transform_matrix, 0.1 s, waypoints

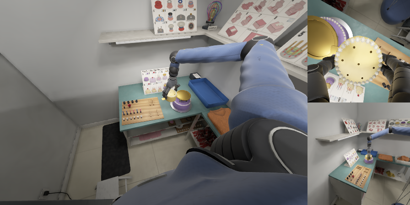R 709 -546 232, -1 0 -100, -16 99 0, 112, tips 0 -69 177, 15 65 178, -15 65 178. Base. Camera 128 -48 911, 60 -32 -73, -48 -88 0
matrix: -0.988 -0.156 -0.006 0.709 -0.156 0.988 -0.001 -0.546 0.006 0.000 -1.000 0.232; gripper: 0.112; thumb: 0.000 -0.069 0.177; index: 0.015 0.065 0.178; middle: -0.015 0.065 0.178
base: 0.000 0.000 0.000

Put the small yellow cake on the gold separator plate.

matrix: -0.998 0.058 -0.007 0.702 0.058 0.998 -0.004 -0.624 0.007 -0.005 -1.000 0.250; gripper: 0.096; thumb: 0.000 -0.059 0.177; index: 0.015 0.056 0.178; middle: -0.015 0.056 0.178
